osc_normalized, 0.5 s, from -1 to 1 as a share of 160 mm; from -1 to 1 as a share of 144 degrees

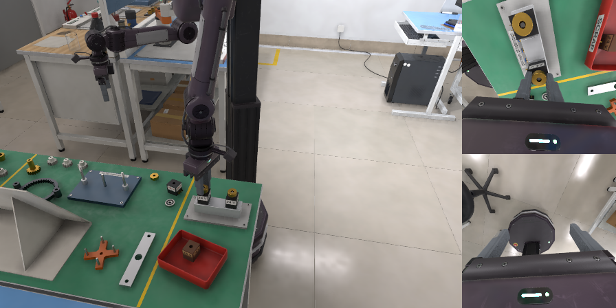R 427 -119 937, 0 0 -100, 0 -100 0, 110. L 135 497 895, 0 0 -100, 70 72 0, 25. Base. Camera 233 1232 1560, -19 -78 -59, -97 23 1

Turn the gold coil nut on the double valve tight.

[0.000, 0.000, 0.000, 0.000, 0.000, 0.000, -1.00, 0.000, 0.000, 0.000, -0.001, 0.001, 0.000, -0.08, 0.000, 0.000, 0.000]
